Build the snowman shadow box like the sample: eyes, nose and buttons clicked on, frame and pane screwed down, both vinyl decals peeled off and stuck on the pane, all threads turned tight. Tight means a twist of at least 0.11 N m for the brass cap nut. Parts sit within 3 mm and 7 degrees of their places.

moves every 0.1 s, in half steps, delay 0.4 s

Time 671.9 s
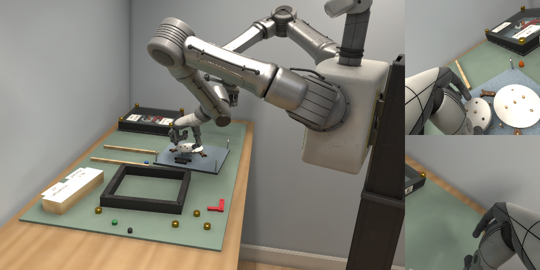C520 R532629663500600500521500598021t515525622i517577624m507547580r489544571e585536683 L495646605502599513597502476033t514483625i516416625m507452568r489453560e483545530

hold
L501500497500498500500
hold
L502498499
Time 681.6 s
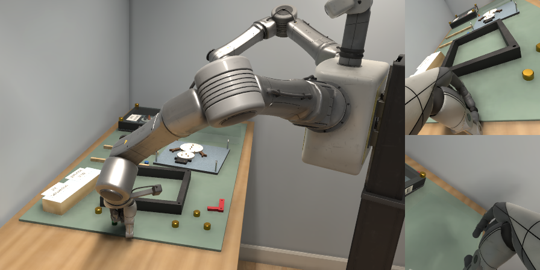C520 R532629663500600500521500598021t515525622i517577624m507547580r489544571e585536684 L464655484512599503527500404000t518461622i519436624m507453571r489455563e517545426

L520460570500510500500
L526464589500514500500
L532468606500516500500
L536472618503518501500e449484548
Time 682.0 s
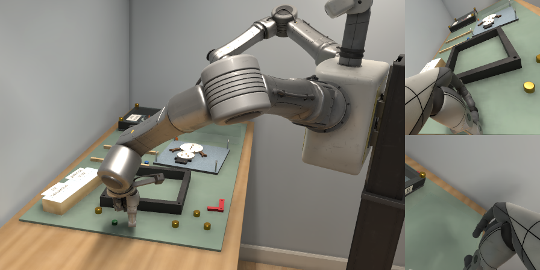C520 R533629663500600500521500598021t515525622i517577624m507547580r489544571e585536684 L465648490512599503525500403000t518461622i519436624m507452570r489454562e519544425

L538478621503522501500
L538482624500522500500
L538488624500522500500e429484588
L537492622503524501500e432482598
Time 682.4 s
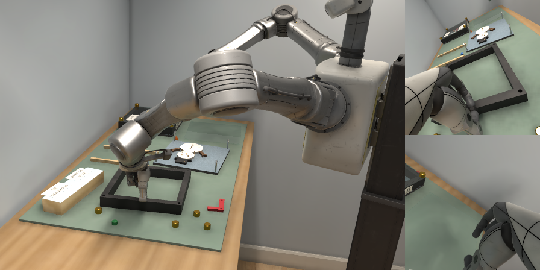C520 R533629664500600500521500598021t515525622i517577624m507547580r489544571e585536684 L472642513512599501513500401000t518461622i519436624m507452570r489454562e511542431

L539494623503524501500e435488607
L538496621502522499500t500496499e441494613
L538500624502522499500
L536504625503522501500
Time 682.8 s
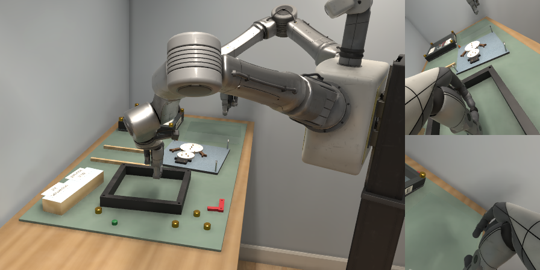C520 R532629664500600500521500598021t515525622i517577624m507547580r489544571e585536684 L479639540512599499495500400000t518461622i519436624m507452570r489454562e497537450

L537508622501522502500e459516621
L535510616501520502500e469520618
L534514610503516501500e477528611
L529518594503512501500e484534595
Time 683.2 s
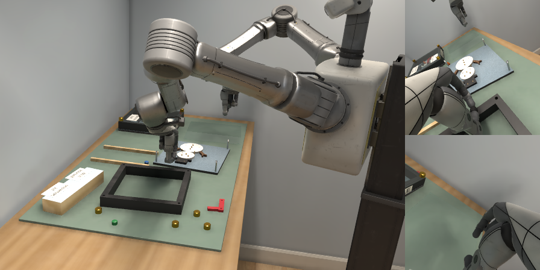C520 R533629664500600500521500598021t515525622i517577624m507547580r489544571e586536684 L487639567512599497477500403000t518461622i519436624m507452570r489454562e485537476

L523520579503510501500e489536580
L517526562503508501500e492540565
L513528541502506499500t500496499e493540548
L508524521t500496499
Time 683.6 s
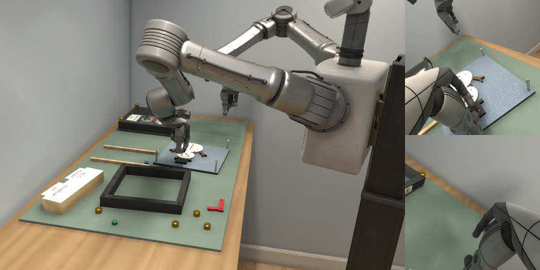C520 R533629664500600500521500598021t515525622i517577624m507547580r489544571e585536684 L494642591511599495465499406000t518461622i519436624m507452570r489454562e480541500

L504512507t500496499
L502502499501500502500t500495499
Lt500495499
Lt500495498
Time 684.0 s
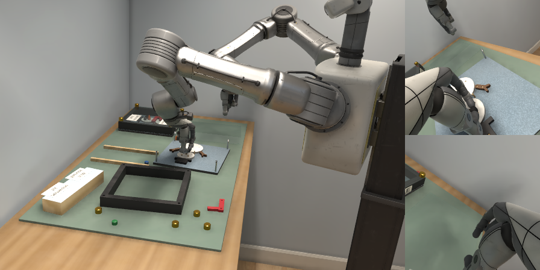C520 R533629664500600500521500598021t515525622i517577624m507547580r489544571e586536684 L497648601512599495460500408000t518461622i519436624m507452570r489454562e479547511

Lt500496498
Lt500496498
Lt500496499
Lt500496499
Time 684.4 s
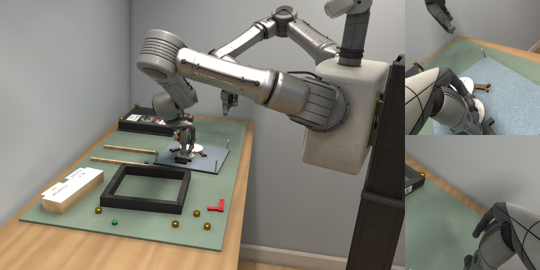C520 R533629664500600500521500598021t515525622i517577624m507547580r489544571e586536684 L497649602511599495460500408000t518461623i519436624m507452570r489454562e479547512

L501500497t500495499
Lt500495498
Lt500495498
L502498496t499496498
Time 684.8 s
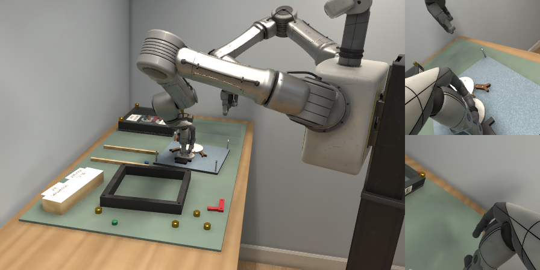C520 R533629664500600500521500598021t515525622i517577624m507547580r489544571e586536684 L497649602511599495460500408000t518461623i519436624m507452570r489454562e479547511

Lt499496499
Lt499496499
L502502499t499495499
L502504499t499495499
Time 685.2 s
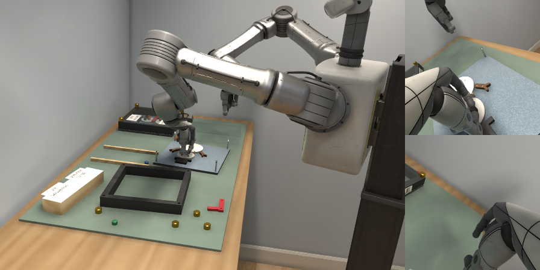C520 R533629664500600500521500598021t515525622i517577624m507547580r489544571e586536684 L497649601511599495460500408000t518461622i519436624m507452570r489454562e479547511

L501504497t499495498
L501504497t499495498
L502504499t499495498
L503504498t499496499
